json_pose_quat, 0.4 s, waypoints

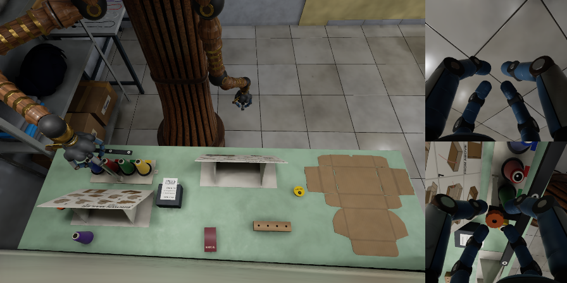R 604 -267 1062, 0 0 -100, -83 56 0, 44, tips 0 -32 179, 31 0 179, 0 32 179, -31 0 179. L -178 442 425, 0 0 -100, 0 -100 0, 30, tips 0 24 178, 25 0 179, 0 -25 179, -25 0 179. Base. Camera 973 334 1975, -46 -7 -89, -6 100 -5
{"right": {"position": [0.604, -0.267, 1.062], "rotation": [0.001, 0.467, -0.884, -0.001], "gripper": 0.044, "thumb": [0.000, -0.032, 0.179], "index": [0.031, 0.000, 0.179], "middle": [0.000, 0.032, 0.179], "ring": [-0.031, 0.000, 0.179]}, "left": {"position": [-0.178, 0.442, 0.425], "rotation": [0.000, 1.000, 0.000, -0.001], "gripper": 0.030, "thumb": [0.000, 0.024, 0.178], "index": [0.025, 0.000, 0.179], "middle": [0.000, -0.025, 0.179], "ring": [-0.025, 0.000, 0.179]}, "base": [0.000, 0.000, 0.000]}

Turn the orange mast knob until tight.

{"right": {"rotation": [-0.002, 0.759, -0.651, -0.001], "thumb": [0.000, -0.031, 0.179], "middle": [0.000, 0.031, 0.179]}, "left": {"rotation": [0.001, 1.000, 0.000, -0.001], "thumb": [0.000, 0.025, 0.178]}}
